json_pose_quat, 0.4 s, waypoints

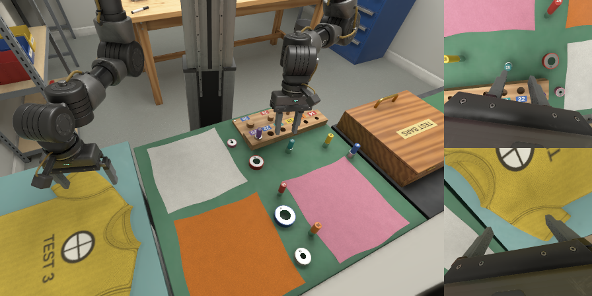R 408 -355 879, 0 0 -100, 0 -100 0, 110. L 291 205 894, 25 -1 -97, -1 -100 1, 44. Base. Camera 772 -69 1406, -64 10 -76, 12 99 2
{"right": {"position": [0.408, -0.355, 0.879], "rotation": [0.000, 1.000, 0.000, 0.000], "gripper": 0.110}, "left": {"position": [0.291, 0.205, 0.894], "rotation": [0.006, 0.992, -0.003, 0.127], "gripper": 0.044}, "base": [0.000, 0.000, 0.000]}

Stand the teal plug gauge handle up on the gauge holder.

{"right": {"position": [0.409, -0.356, 0.879]}, "left": {"position": [0.304, 0.228, 0.854], "rotation": [0.002, 0.991, -0.001, 0.133]}}
